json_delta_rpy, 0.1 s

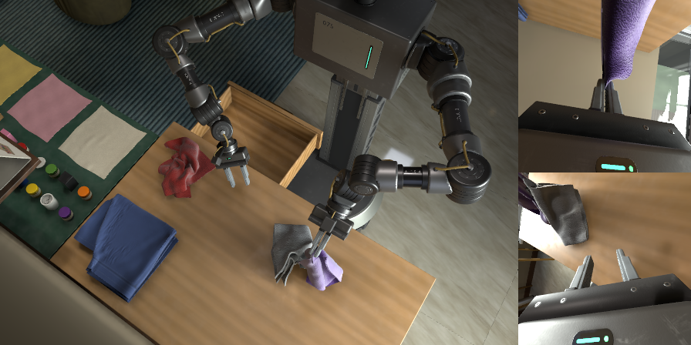R 523 -141 951, 33 52 -79, 50 -80 -32, 43. L 669 223 1169, 81 0 -59, 0 100 0, 4. Base. Camera 1091 356 2482, -37 -27 -89, -54 84 -3

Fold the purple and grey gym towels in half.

{"left": {"position": {"x": 5.3, "y": -2.7, "z": 12.6}, "rotation": {"roll": -0.2, "pitch": -1.2, "yaw": 0.0}, "grip": 0.03}}
